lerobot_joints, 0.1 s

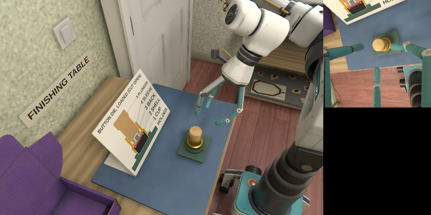R joints 109 22 -75 132 -93 86 67, 340 88 192, 33 31 -89, -63 -63 -45, 67, tips 0 -40 200, 35 20 199, -34 20 200. Torso joints 272. Camera 244 559 772, 31 -57 -76, -91 -42 -6
{"j1.pos": 109.4, "j2.pos": 21.7, "j3.pos": -75.4, "j4.pos": 132.1, "j5.pos": -92.8, "j6.pos": 86.0, "j7.pos": 67.4, "grip.pos": 38, "thumb_x.pos": 0.0, "thumb_y.pos": -39.8, "thumb_z.pos": 199.6, "index_x.pos": 34.8, "index_y.pos": 19.7, "index_z.pos": 199.4, "middle_x.pos": -34.2, "middle_y.pos": 19.6, "middle_z.pos": 199.5, "t1.pos": 271.7}

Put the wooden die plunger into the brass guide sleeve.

{"done": true}
